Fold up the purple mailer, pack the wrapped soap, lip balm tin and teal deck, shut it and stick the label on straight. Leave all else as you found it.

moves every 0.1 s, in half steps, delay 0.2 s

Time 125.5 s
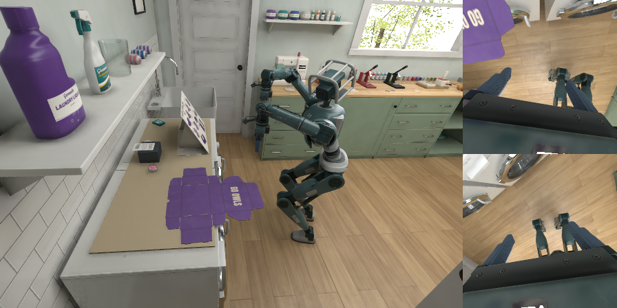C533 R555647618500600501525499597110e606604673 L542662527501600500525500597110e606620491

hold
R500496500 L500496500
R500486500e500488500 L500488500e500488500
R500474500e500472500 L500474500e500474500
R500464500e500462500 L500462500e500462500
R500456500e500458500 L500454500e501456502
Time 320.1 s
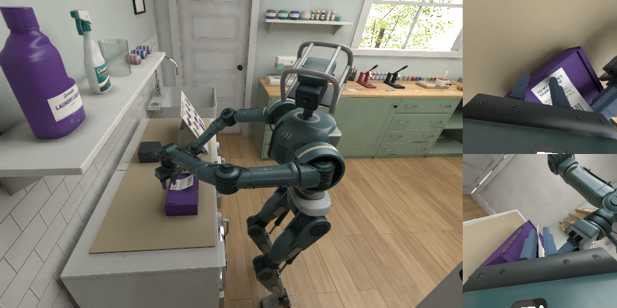C533 R460675474522494403460409496014e501637564 L434683464486598516571499571040e500623410

R541484533e521474550 L500506500
R553478529 L504482500
R560474517 L515456503
R565474509 L536454509499500503500
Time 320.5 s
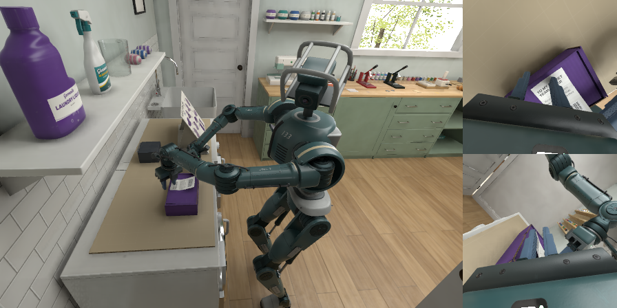C533 R468671480522494403460409497014e505633573 L434682464486598515571499571040e500622409

R565474509 L555474515
R563474509 L564488519
R558476509 L564498519
R537486506 L550520515e505502479
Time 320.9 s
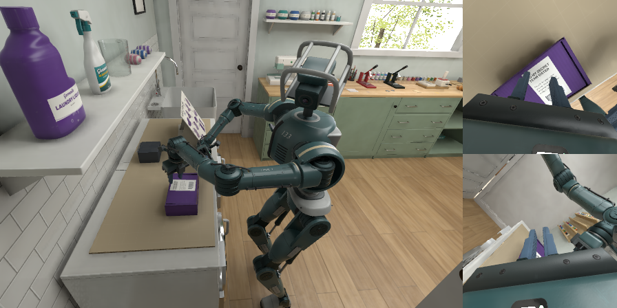C533 R482666482522494403460409497014e513629584 L445675467485598515571500571040e501618402

R512496501 L532542511e503512492
L513548504
L504540500
R500500500 L502522499
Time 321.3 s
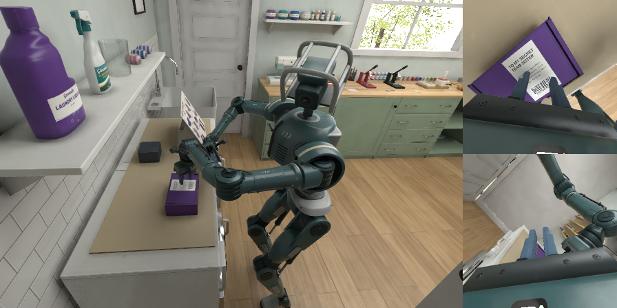C533 R487664482522494403460409497014e515628586 L453682470485598515571500571040e502621399

hold
hold
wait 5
L496468493496500493500
L491424482492500488500
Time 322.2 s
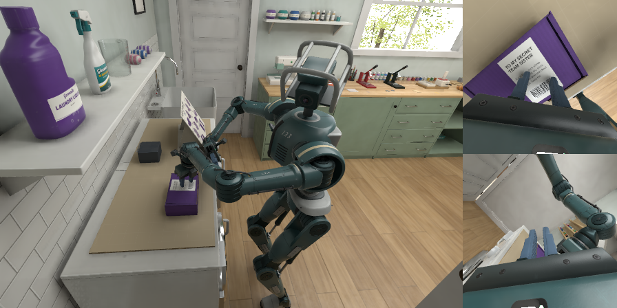C533 R487664482522494403460409497014e515628586 L453683470484598514571501571040e502621399

R498500501 L484404468485500483500
L479412455477500478500
L474416448476500474500
L475422450476500474500
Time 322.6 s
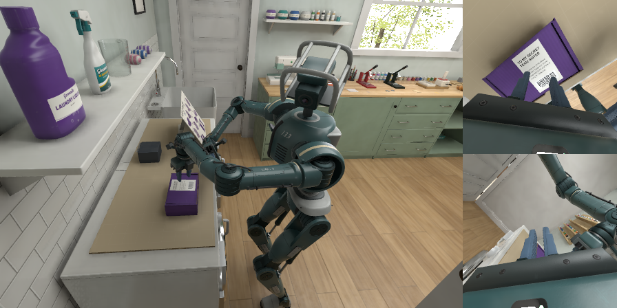C533 R487664482522494403460409497014e515628586 L450668464494600505571500571040e501612405

L487448471486500485500
L497478490494500496500
hold
hold
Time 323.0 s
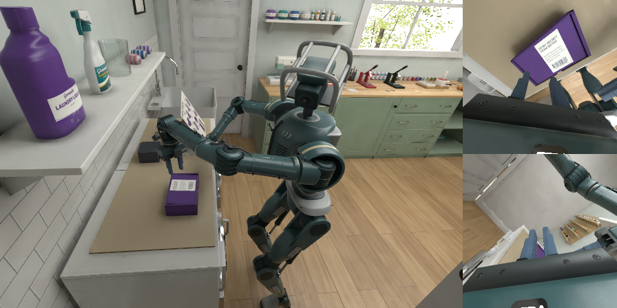C533 R487664482522494403460409497014e515628586 L446654456509599492570499571040e500606415

hold
hold
hold
hold
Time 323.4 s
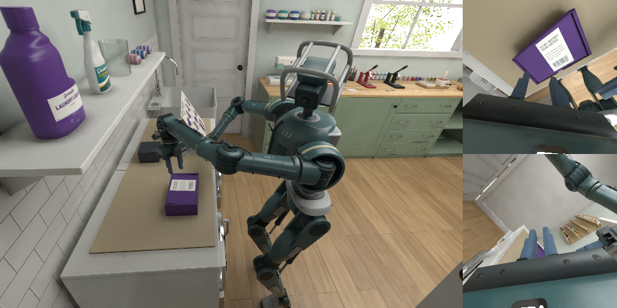C533 R487664482522494403460409497014e515628586 L446653456508599491571500571040e500606415

hold
hold
hold
hold
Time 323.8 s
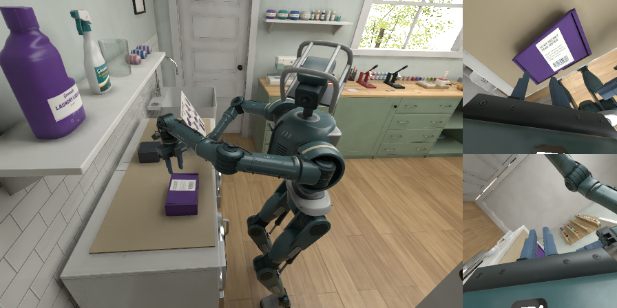C533 R487664482522494403460409497014e515628586 L446654456508599491571500571040e500606415

done
